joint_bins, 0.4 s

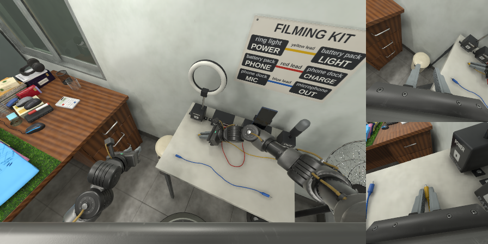R joints 35 27 -54 71 -36 -4 -147, 587 -109 15, 37 69 -62, 88 -48 0, 11. L joints -10 26 -31 133 23 -67 -159, 433 218 138, 74 -11 -66, -1 -99 16, 34. Torso joints 902. Base. Head 0 52. Camera 125 0 740, 61 0 -79, 0 -100 0

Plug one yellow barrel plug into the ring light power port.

127 129 130 135 129 122 132 0 128 128 128 128 128 128 128 78 128 128 128 128 128 128
